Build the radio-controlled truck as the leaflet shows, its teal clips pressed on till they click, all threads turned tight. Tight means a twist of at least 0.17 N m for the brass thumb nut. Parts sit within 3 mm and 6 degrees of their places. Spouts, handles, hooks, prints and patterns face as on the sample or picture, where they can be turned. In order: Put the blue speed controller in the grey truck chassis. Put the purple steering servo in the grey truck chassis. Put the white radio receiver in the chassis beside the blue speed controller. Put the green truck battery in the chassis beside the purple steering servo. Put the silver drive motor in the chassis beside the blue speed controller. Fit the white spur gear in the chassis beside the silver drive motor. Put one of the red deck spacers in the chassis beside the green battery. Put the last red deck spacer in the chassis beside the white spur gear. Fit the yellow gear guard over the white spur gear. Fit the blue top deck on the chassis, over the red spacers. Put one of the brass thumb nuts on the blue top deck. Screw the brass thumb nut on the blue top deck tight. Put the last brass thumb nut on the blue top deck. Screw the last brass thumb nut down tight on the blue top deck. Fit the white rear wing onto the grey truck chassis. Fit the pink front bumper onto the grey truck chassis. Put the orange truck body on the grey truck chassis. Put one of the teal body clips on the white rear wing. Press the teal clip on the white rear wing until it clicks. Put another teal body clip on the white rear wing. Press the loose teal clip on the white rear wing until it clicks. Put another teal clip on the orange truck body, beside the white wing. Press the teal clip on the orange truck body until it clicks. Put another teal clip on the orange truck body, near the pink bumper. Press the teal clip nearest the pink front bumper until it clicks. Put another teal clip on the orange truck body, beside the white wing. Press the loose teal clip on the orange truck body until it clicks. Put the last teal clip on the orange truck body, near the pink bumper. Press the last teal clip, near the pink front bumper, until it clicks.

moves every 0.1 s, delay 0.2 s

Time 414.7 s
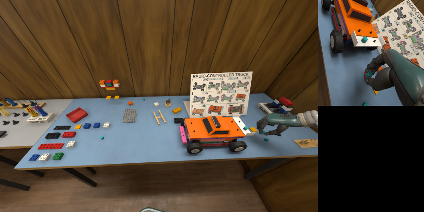C542 R635615333496600503425495566008t515533624i524554626m506557625r490542556l478541551e623565244

R466474516500481501500
R466477516500481501500e488490534
R467485515500481501500
R469495513500483501500
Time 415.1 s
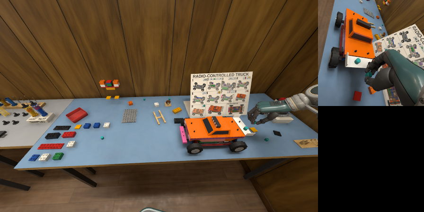C542 R621603340494600501410494543008t515533624i524554626m506557625r490542556l478541551e619563255

R479507508500489501500
R489512502500495501500
R497510498
R498503498501499500500
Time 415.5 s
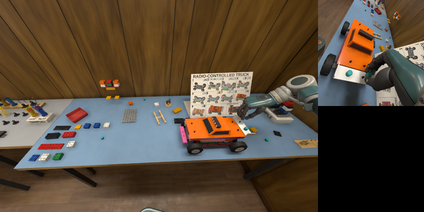C542 R611603345493600500403493523008t515533624i524554626m506557625r490542556l478541551e615561265

hold
hold
R498501500
R498503500500501499500
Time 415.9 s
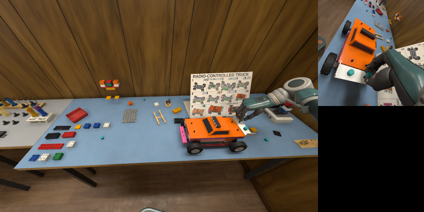C542 R611604345492600501403492522008t515533624i524554626m506557625r490542556l478541551e614563266

R498504499
R498504498
R499507499
R499508499
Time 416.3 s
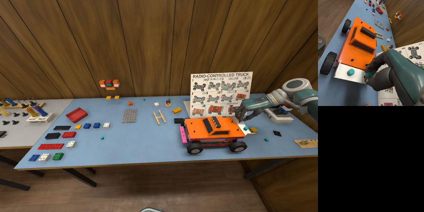C542 R610606345493600501403493523008t515533624i524554626m506557625r490542556l478541551e615563265

R498506499
hold
hold
Rt500508497i499496498m500496498r500501500
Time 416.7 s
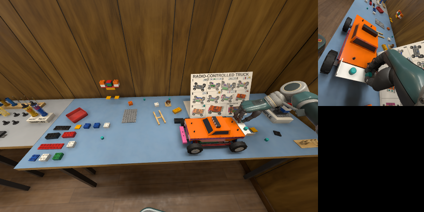C542 R610609345493600501403493523007t515533624i524554626m506557625r490542556l478541551e614564265

R499499499t500503499i500499499m500498499
Rt500499500i500501500m500501500r500499500
Rt500499500i500501500r500499500
Rt500498500i500502500m500502500
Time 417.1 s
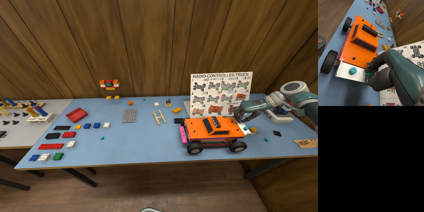C542 R610609345493600501403493523009t515532624i525555625m506558625r490543556l478541551e614564265

Rt500498500i500502500m500503500
Rt500496500i500504500m500504500
Rt500498500i500504500m500504500r500500501l500500501
Rt501500500i499506500r500500503l500499503
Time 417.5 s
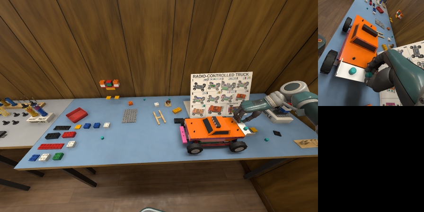C542 R610609345493600501403493523014t515530624i525557626m506560625r490542556l478541551e614564265

Rt501502500m500501500r500499504
Rr500499507l501498505
Rt500501500l500500504
R498497499r500499504l500500502
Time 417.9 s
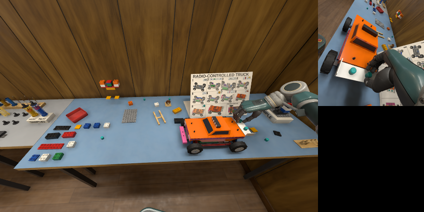C542 R610609345493600501403493523019t515530624i524563625m506563625r491541560l478540554e614564265

R498491499l500500502
R497485499499500499500r500500502
R491487501497499494500l501499503
R484493504494499490500
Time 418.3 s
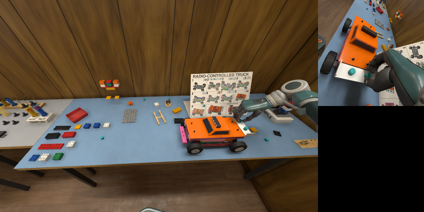C542 R610607345493600500403493523019t515530624i524564626m506563625r491540565l478539557e614564265

R485501504495499491500
R491506502497500494500
R496508499
R496508498
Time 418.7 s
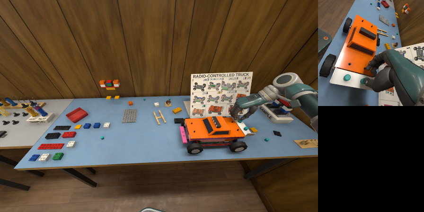C542 R606605346504600494403505522019t515530624i524564626m506563625r491540566l479539560e614561268

R497511498
R497514499
R498515499t501502500
R499513499t501503501
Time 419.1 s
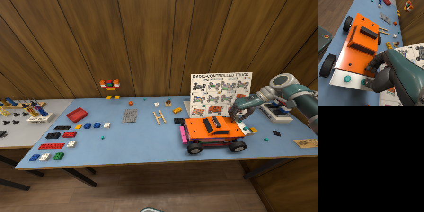C542 R606606347506600494403507522020t514528624i524564626m506563625r491540566l479539560e614562269

R500507499t502504500
R502501498t502505500
R506497497501500504500t501505500
R510494496504500507500t501504500e503498494
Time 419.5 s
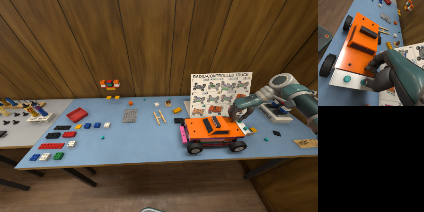C542 R606606347507600494403508522020t515529625i524564626m506563625r491540566l479539560e613562269

R512497494506500508500
R510503494506500506500t500498500
R505509497t499497500
R500510499501500501500
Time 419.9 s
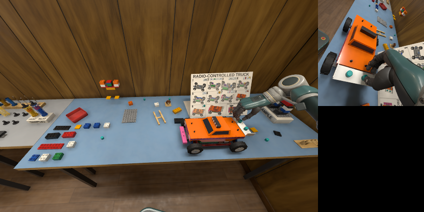C542 R610605345498600499403499522016t516533625i524564626m506563625r491540566l479539560e614561266

R498507500
hold
hold
hold
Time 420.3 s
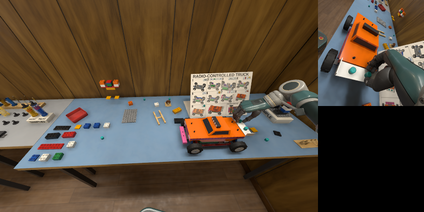C542 R611609345497600501403497522019t515530625i524564626m506563625r491540566l479539560e615564265

Rt500506500i500495500m500495500
hold
Rt500506500i500494500m500495500
Rt500500499i500494500m500495500
Rt500502499i500499499m500499499
